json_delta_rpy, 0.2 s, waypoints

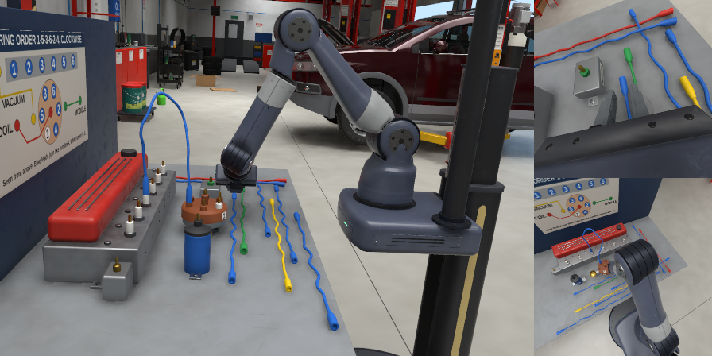R 457 -148 875, 1 -82 -58, -100 -2 1, 23. Base. Camera 456 1227 1293, -6 -96 -27, -100 5 6

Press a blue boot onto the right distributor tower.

{"arm": {"position": {"x": 0.5, "y": -2.1, "z": -1.5}, "rotation": {"roll": 0.1, "pitch": -0.1, "yaw": -0.1}}, "base": {"forward": 0.1, "left": 0.0, "turn_left": 0.0}}
